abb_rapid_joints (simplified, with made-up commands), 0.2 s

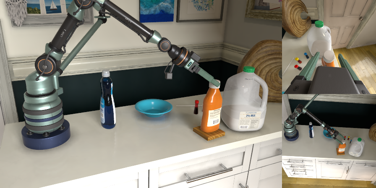R joints -29 29 96 1 0, 558 306 223, 71 39 -58, 48 -88 0, 64. Camera 706 -647 522, -40 85 -36, 91 42 0
MoveAbsJ [-28.7,28.7,96.0,0.8,-0.2], v10, fine, tool0;
g_MoveTo 64.3;

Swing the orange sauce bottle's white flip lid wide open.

MoveAbsJ [-28.7,28.5,96.7,-0.4,0.0], v30, fine, tool0;
g_MoveTo 61.3;
